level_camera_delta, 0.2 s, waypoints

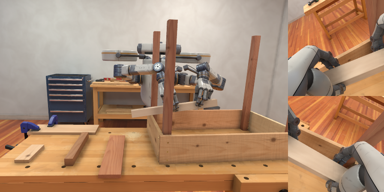R 160 244 951, 27 96 6, 8 4 -100, 34, tips 15 23 124, 24 72 126, 6 72 125, -10 43 56, -22 41 51. L 280 223 961, -23 97 -11, -7 10 99, 30, tips 15 -25 124, 24 -70 125, 6 -70 125, -9 -40 59, -21 -40 53. Camera 468, 1 20 98, 100 -3 0

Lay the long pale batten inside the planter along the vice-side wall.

R500494500500500500509t500494500i500506500m500506500r500500501l501499501 L501500500500500500485t503474491i499514496m500513496r500499498l500500498
